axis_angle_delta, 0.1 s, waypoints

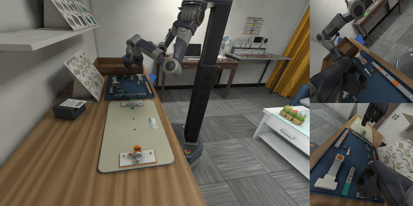R 526 -154 886, 0 0 -100, -4 100 0, 9, tips 15 30 124, 16 65 125, 7 45 63, -10 41 57, -22 41 51. L 390 73 970, 0 0 -100, -5 100 0, 9, tips 15 -29 124, 15 -63 125, 7 -44 64, -10 -41 57, -21 -41 52. Base. Camera 210 1115 1298, 4 -86 -51, -100 -8 5

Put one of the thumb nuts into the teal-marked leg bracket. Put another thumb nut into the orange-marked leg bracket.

right position: -0.1 -0.2 -0.1; rotation: -0.17 0.51 0.85 0.9; gripper: 0.0; thumb: 0.1 1.5 -0.5; index: 0.2 -1.5 -0.5; middle: 0.0 0.0 0.0; ring: 0.0 0.0 0.0; little: 0.0 0.0 0.0
left position: 0.7 -0.1 1.3; rotation: -0.01 0.03 1.00 7.4; gripper: 0.0; thumb: 0.2 -1.6 -0.5; index: 0.2 1.5 -0.5; middle: 0.0 0.0 0.0; ring: 0.0 0.0 0.0; little: 0.0 0.0 0.0
base: 0.0 0.0 0.0
